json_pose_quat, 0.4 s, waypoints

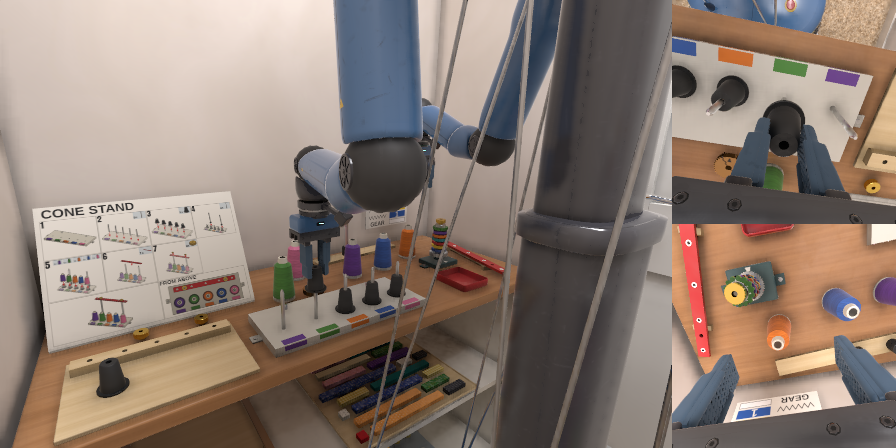R 502 -307 257, 0 0 -100, 0 100 0, 94. L 311 160 136, 0 0 -100, -1 100 0, 29. Base. Camera -324 498 424, 82 -51 -25, -52 -85 0
{"right": {"position": [0.502, -0.307, 0.257], "rotation": [0.000, 0.000, 1.000, 0.000], "gripper": 0.094}, "left": {"position": [0.311, 0.160, 0.136], "rotation": [0.001, -0.003, 1.000, 0.001], "gripper": 0.029}, "base": [0.000, 0.000, 0.000]}

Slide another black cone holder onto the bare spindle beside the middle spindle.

{"left": {"position": [0.310, 0.160, 0.074], "rotation": [0.002, -0.003, 1.000, 0.001], "gripper": 0.001}}
